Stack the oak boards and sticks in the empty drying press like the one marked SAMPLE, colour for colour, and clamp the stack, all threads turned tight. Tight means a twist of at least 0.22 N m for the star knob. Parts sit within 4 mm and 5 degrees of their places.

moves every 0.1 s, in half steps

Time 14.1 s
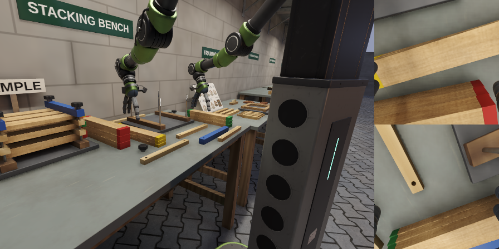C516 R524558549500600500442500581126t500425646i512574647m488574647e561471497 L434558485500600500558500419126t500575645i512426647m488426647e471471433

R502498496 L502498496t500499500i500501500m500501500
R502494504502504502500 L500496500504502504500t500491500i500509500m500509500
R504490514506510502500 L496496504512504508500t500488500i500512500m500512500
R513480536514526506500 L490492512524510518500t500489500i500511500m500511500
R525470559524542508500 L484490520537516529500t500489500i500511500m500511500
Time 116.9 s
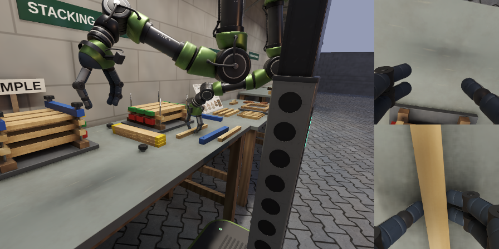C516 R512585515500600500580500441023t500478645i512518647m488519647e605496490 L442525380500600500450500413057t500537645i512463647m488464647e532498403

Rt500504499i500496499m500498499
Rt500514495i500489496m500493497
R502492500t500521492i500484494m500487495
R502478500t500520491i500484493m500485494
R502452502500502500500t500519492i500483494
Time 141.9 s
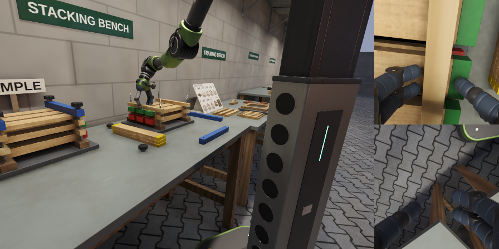C516 R661525544500600500406500465034t500474646i512525647m488525647e624498459 L441555527503600502442504419039t500530646i512474647m488474647e495479469

L500452492t500514500i500487500m500487500
L500434484t500515500i500482500m500482500
L501440462500498500500t500510500
L501460436498498502500
L500492402498496502500
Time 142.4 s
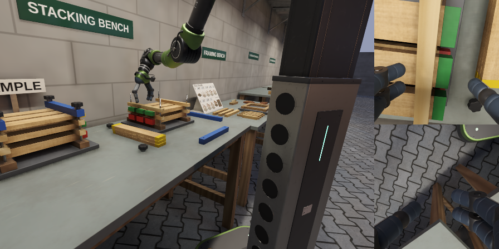C516 R661525544500600500406500465034t500474646i512525647m488525647e624498459 L441544520502600502442503418072t500545646i512456647m488456647e498483463

L499514376498494502500
L499530356498492502500
L497540352498492502500
L499556362496494504500
L498574384496494504500
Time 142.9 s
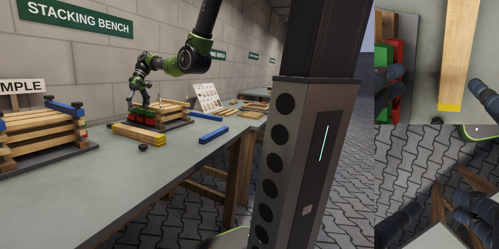C516 R661525544500600500406500465034t500474646i512525647m488525647e624498459 L440551494501600501446502416073t500545646i512456647m488456647e506493444

L500590420
L501594452
L502578478
L502556490
L500530496
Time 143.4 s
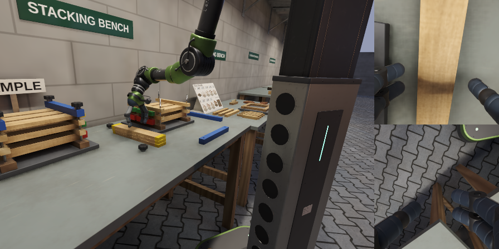C516 R661525544500600500406500465034t500474646i512525647m488525647e624498459 L440568483500600500447500415073t500545646i512456647m488456647e509495438

hold
L500502498
hold
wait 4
L500500500
hold
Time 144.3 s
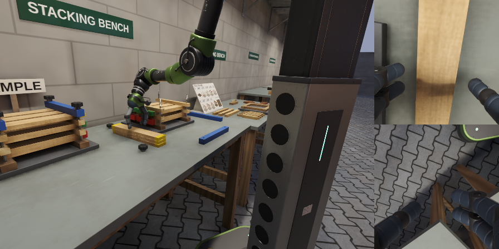C516 R661525544500600500406500465034t500474646i512525647m488525647e624498459 L440570483500600500447500415073t500545646i512456647m488456647e509495439

hold
hold
L502506498
L504514498
L504526496
L504536496t500496500i500504500m500504500
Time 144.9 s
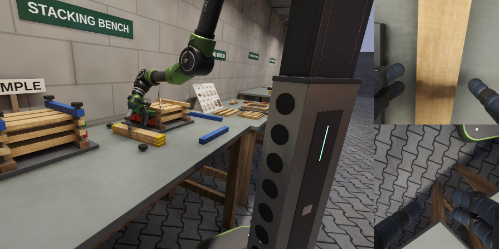C516 R661525544500600500406500465034t500474646i512525647m488525647e624498459 L440572483500600500447500415073t500545646i512456647m488456647e509495439

L502536498i500505500m500505500
L500528498t500496500i500505500
L500516498t500495500i500505500m500505500
Lt500495500i500505500m500505500
Lt500495500i500505500m500505500
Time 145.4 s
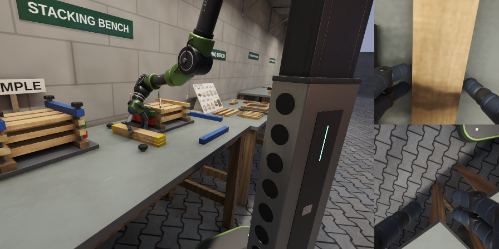C516 R661525544500600500406500465034t500474646i512525647m488525647e624498459 L440578483500600500447500415060t500539646i512462647m488462647e507494440

Lt500495500i500505500m500505500
Lt500495500i500505500m500505500
Lt500498500i500505500m500505500
Lt500496499i500503499m500503499
Lt500487497i500509498m500509498
Lt500478494i500515497m500515497
Lt500477493i500517496m500517496
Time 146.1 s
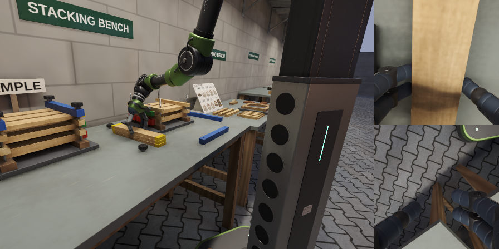C516 R661525544500600500406500465034t500474646i512525647m488525647e624498459 L440578483500600500447500415050t500534645i512467646m488467647e507494440

L502492498t500477494i500518496m500518496
L502478498t500478494
L502452500
L502420502500502500500
L508390510500510498500
